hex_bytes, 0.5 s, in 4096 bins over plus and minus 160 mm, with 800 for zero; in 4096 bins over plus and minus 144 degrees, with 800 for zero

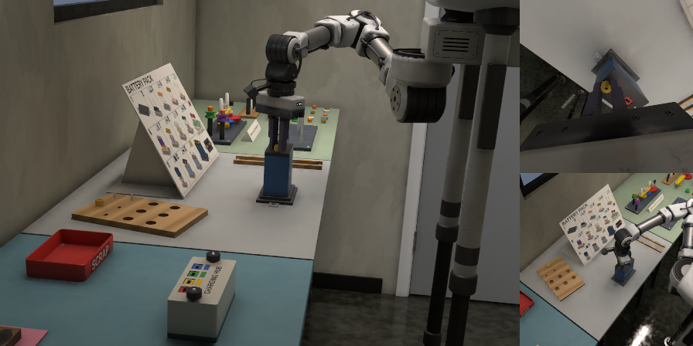R 60 408 1665, 0 100 0, -75 0 67, 17. Base. Camera 548, 1 28 96, 100 -4 0

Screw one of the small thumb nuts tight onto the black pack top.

8008008008007FFB8EEBA800800800
